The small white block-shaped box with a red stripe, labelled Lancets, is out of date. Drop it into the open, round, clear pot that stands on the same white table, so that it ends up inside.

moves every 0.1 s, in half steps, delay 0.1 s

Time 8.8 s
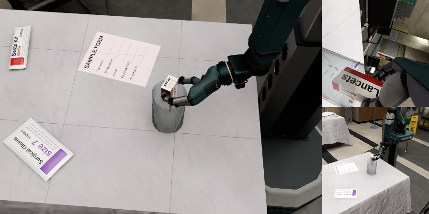C560 R514698385420544541452496412042t515518624i520575625m504576625e580584392

R500500500
hold
Rt501530492i500480495m501489497
R500498500t500510498i500493499m500496499
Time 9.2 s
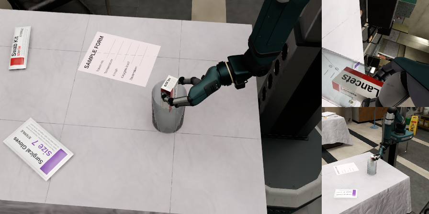C560 R514698385420544541452496412043t514518624i520575625m504576625e580584392

R500496500t500499500i500501500m500501500
R500496500t500497500i500503500m500503500
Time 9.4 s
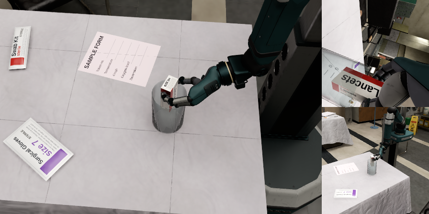C560 R514697385420544541452496412045t514516624i521576625m504577625e580584392

R500494500t500496500i500505500m500505500
R501486501t501485500i500517500m500517500
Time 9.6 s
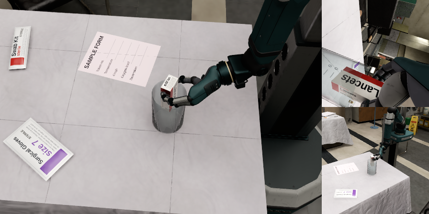C560 R514697385420544541452496412050t514514624i521578625m504579625e581584392

R503472500t501474499i500527499m500527500
R507448502502500496500t501476498i500522499m500524500
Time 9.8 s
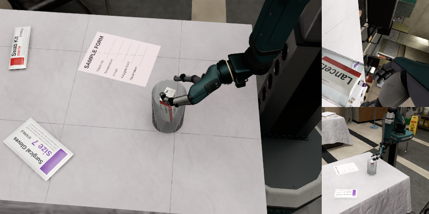C560 R514694385420544541452496412076t515501625i521593626m504593626e583581393

R513430502502500493500i500511499
R525418503503500489500t500496499i500503499
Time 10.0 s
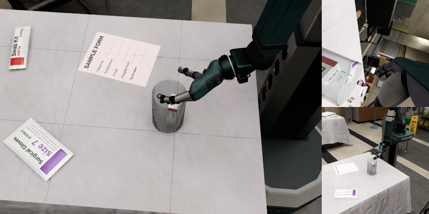C560 R515687385421546542452498412096t515489623i521604625m504606626e589574394

R535418505503500483500m501501500
R539428507503500480500
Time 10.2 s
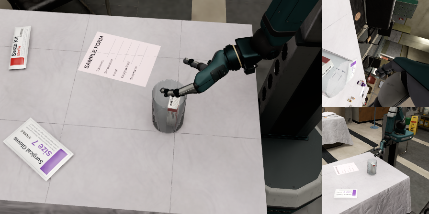C560 R519679386424550542453502412096t515487623i521603625m504607625e600566396

R541442508503500480500
R531462506505500485500
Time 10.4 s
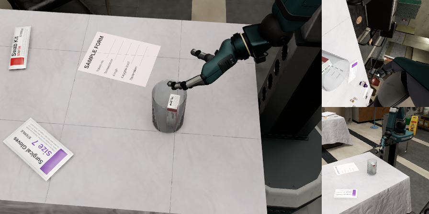C560 R524673386427554543453506412096t515488623i521603625m504607625e610560398

R521478505503500489500
R510490502
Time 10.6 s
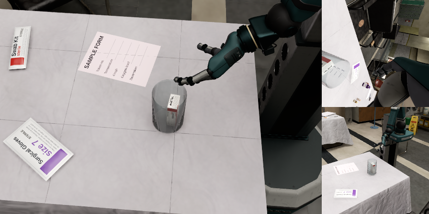C560 R526671387430556543454509412096t515488623i521603625m505607625e615557399

hold
hold
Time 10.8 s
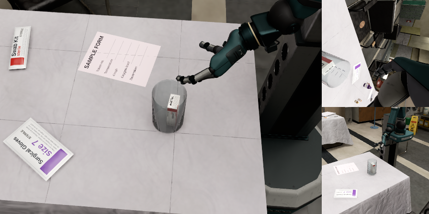C560 R527670387430557543454510412096t515488623i521603625m505607625e616557400

hold
hold
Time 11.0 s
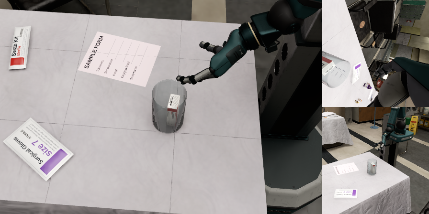C560 R527670387430557543453510412096t515488623i521603625m505607625e616557400

hold
hold
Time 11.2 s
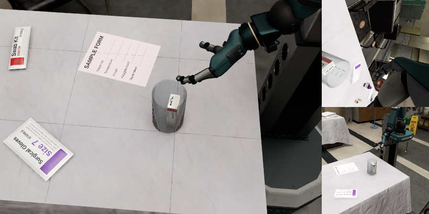C560 R527670387430557543453510412096t515488623i521603625m505607625e616557400

hold
hold
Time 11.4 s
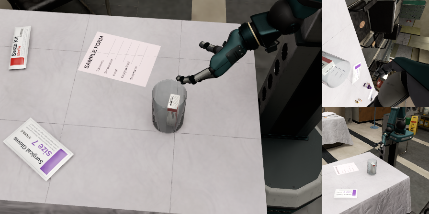C560 R527670387430557543453510412096t515488623i521603625m505607625e616557400

hold
hold
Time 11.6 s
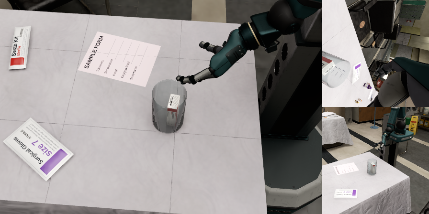C560 R527670387430557543453510412096t515488623i521603625m505607625e616557400

done
